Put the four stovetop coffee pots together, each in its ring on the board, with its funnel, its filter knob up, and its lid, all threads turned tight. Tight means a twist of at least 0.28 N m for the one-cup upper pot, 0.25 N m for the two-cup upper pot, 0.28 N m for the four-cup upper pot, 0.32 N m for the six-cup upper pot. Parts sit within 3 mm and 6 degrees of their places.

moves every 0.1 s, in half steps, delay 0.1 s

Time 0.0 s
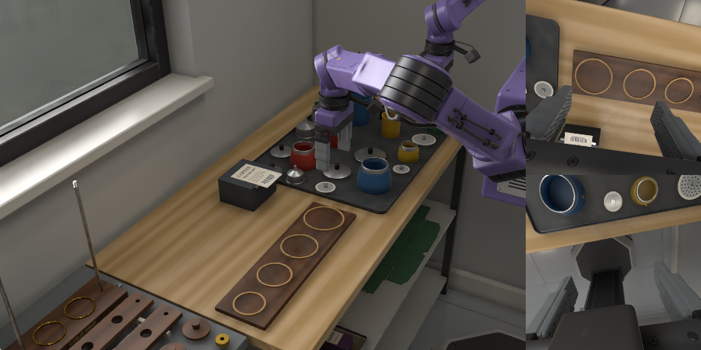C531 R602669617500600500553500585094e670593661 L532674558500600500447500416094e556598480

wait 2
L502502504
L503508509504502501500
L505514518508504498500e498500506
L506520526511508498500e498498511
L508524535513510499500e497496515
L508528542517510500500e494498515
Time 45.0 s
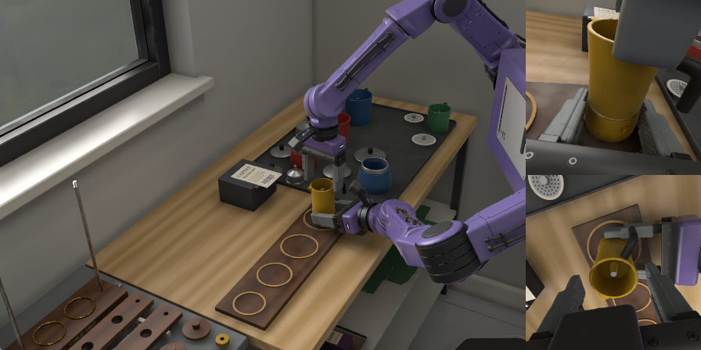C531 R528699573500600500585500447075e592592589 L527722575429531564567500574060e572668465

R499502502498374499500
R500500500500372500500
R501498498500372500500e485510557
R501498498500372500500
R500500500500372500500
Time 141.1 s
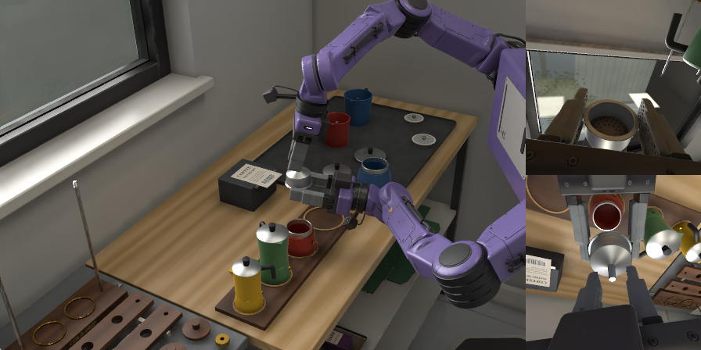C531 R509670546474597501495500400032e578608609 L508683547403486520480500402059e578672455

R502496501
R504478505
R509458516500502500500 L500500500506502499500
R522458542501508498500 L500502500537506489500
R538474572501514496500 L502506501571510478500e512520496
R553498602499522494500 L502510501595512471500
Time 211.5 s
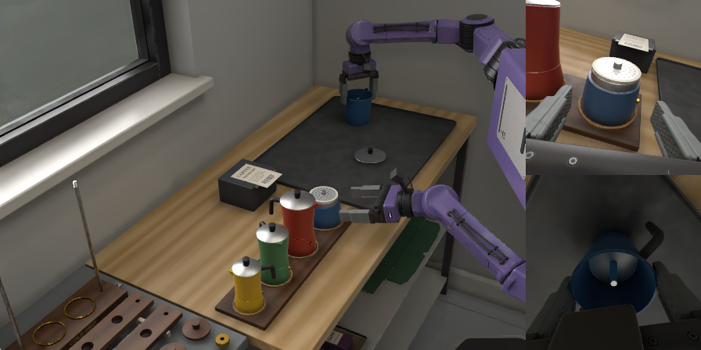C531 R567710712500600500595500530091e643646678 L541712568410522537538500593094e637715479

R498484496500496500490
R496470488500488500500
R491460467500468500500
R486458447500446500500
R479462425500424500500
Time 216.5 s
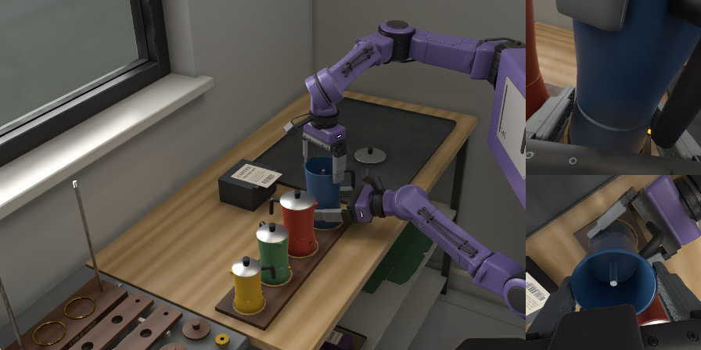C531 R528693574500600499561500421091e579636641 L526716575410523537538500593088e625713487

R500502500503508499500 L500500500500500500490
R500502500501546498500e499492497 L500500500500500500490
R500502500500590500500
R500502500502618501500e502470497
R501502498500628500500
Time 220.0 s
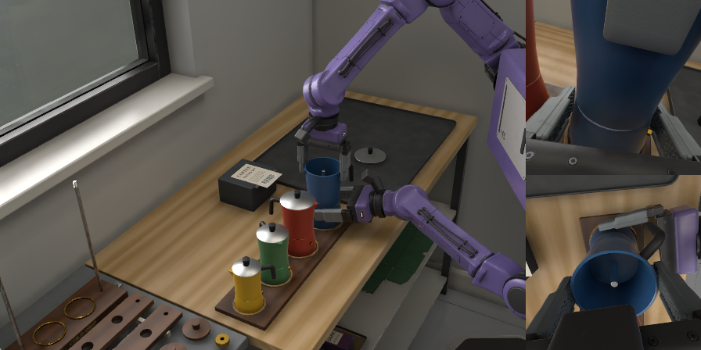C531 R528693574500600500589500455094e591590601 L526716575410522537538500593088e625714487

R499460497e520482485
R500460500500492500500
R497474501500454500500
R496488502500412500500
R495498504501382498500
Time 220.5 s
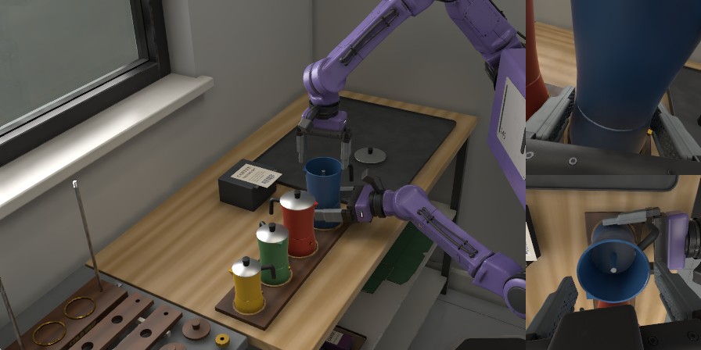C531 R528686574499600500596501471094e595587600 L526716575410522537538500593088e625714487

R495500504501374498500e478522563
R496500502500372500500
R496500502500374500500
R498500503500374500500e480530557
R496500502500374500500
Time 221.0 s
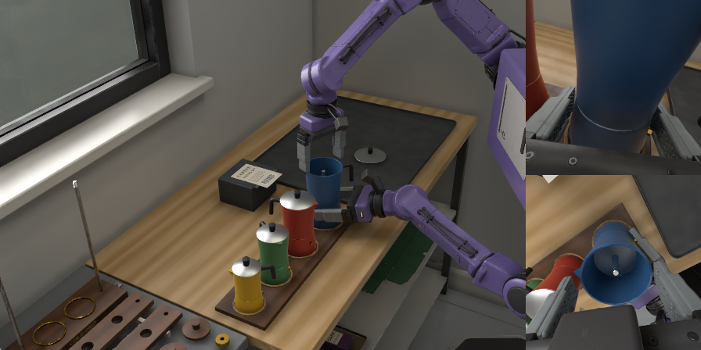C531 R527686575500600500568500573094e589593616 L526716575410523537538500593088e625714487

R495500504500374500500
R495500504500374500500e483538546
R496500502500372500500
R498500503500372500500
R498500503500374500500e485542536
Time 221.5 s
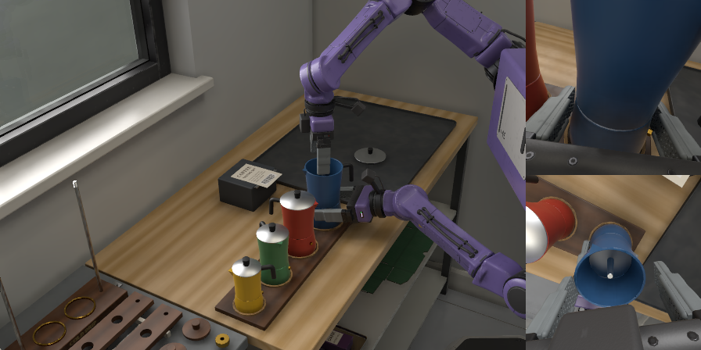C531 R526686575500600500472500596094e586602627 L526716575410523537538500593088e625713487

R496500502501374498500
R495500504500374500500e486546531
R495500504500374500500
R495502504500374500500e489544526
R496500502500372500500
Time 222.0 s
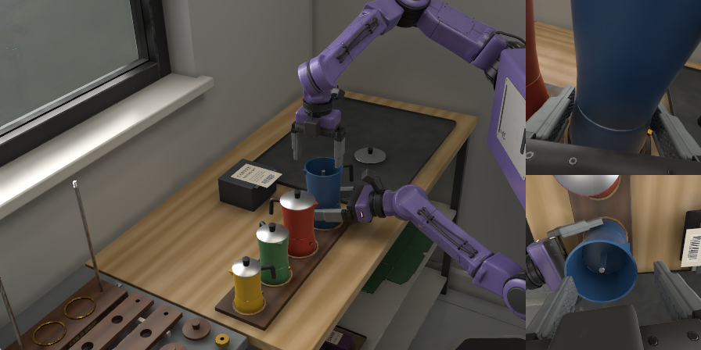C531 R525686576500600500406500535094e583610633 L526716575410523537538500593088e625714487

R496500502500372500500
R496500502500374500500e492540519
R496502502500374500500
R496502502500380500500
R498500503500418500500e496526509
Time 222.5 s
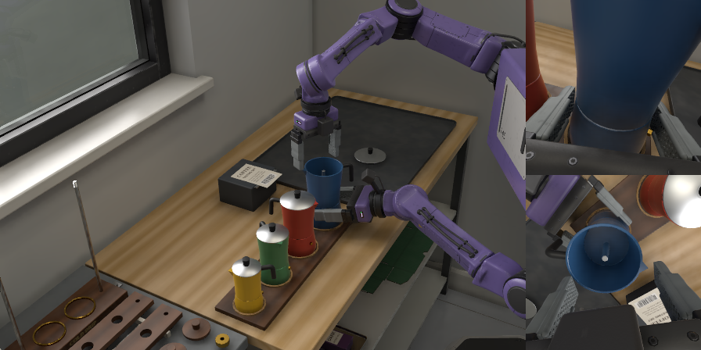C531 R524686577500600500428500431094e581621637 L526716575410523537538500593088e625713487

hold
hold
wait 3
R501500498
hold
hold
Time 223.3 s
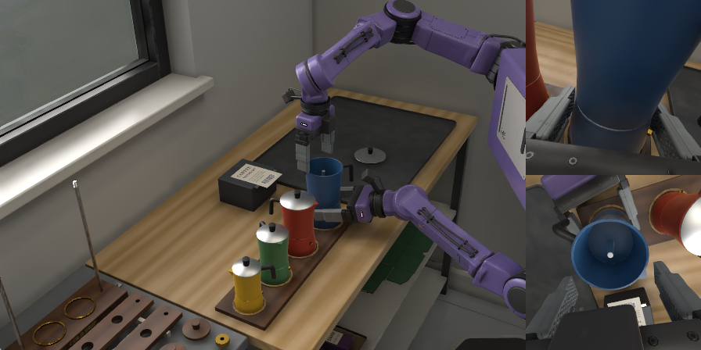C531 R524686577500600500440500420094e580622638 L526716575410522537538500593088e625713487

hold
R500518500
R502534501
R507540497500498500500
R512532494
R520520485
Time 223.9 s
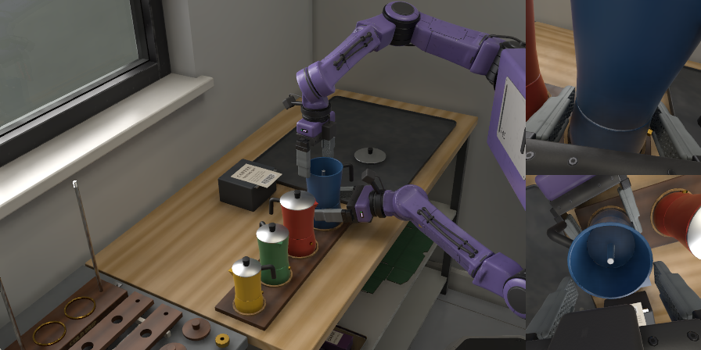C531 R524691577500600500440500420094e580625638 L526716575410522537538500593088e625713487

R525510481
R520502485
R509500494500500500460
R501500498500500500460
R500500500500500500460
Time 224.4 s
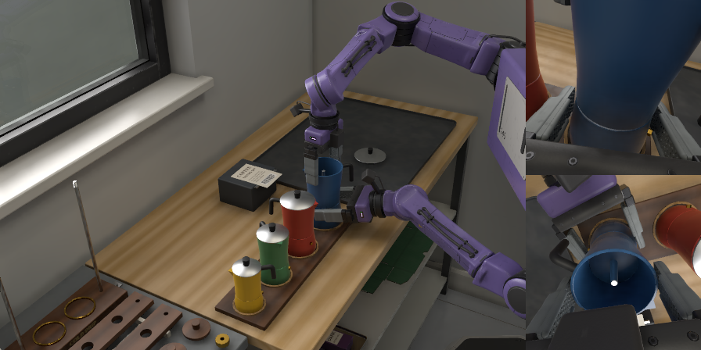C531 R528693574500600500441500420091e580624638 L526716575410522537538500593088e625713487

R500500500500500500490
R500500500500508500490
R500500500500546500490e501494498
R500500500500588500500
R500502500500614500500
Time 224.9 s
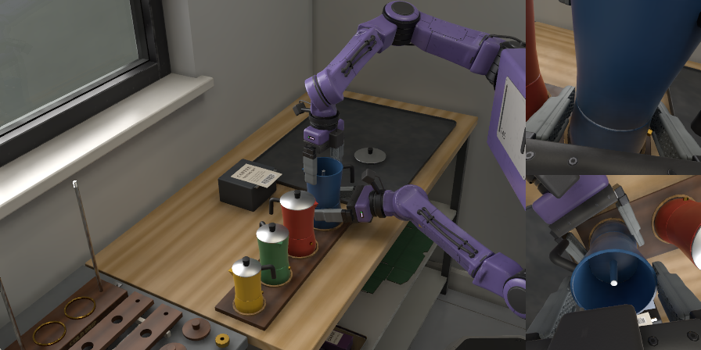C531 R528693574500600500422500438091e580623638 L526716575410522537538500593088e625714487

R500502500500622500500e506464487
R500502500500622500500
R500502500500624500500e506466485
R500502500500624500500
R502502501500624500500e508464478
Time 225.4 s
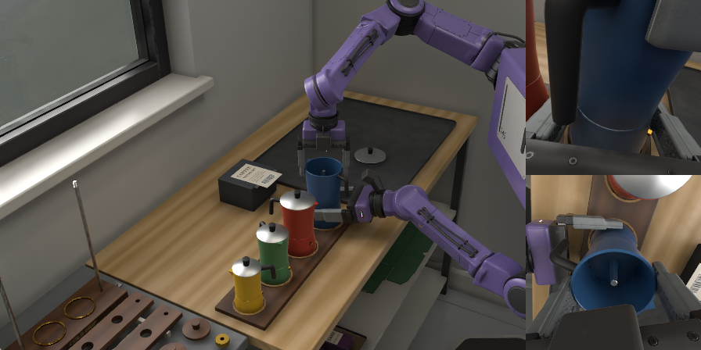C531 R528693574500600500405500532091e581614634 L526716575410522537538500593088e625713487

R502502501500622500500
R502502501500622500500e509462472
R502502501501624498500
R502502501501624498500e509464465
R502502501501624498500
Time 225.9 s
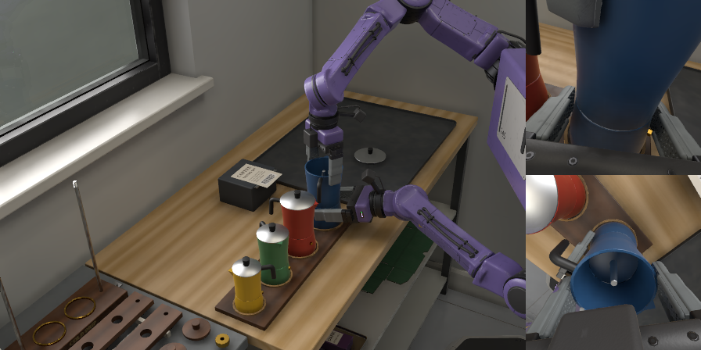C531 R528693574500600500476501597091e584605627 L526716575410522537538500593088e625714487

R502502501500622500500e512464462
R502502501500622500500
R500502500501620498500e512468457
R500502500501606498500
R500500500503588499500
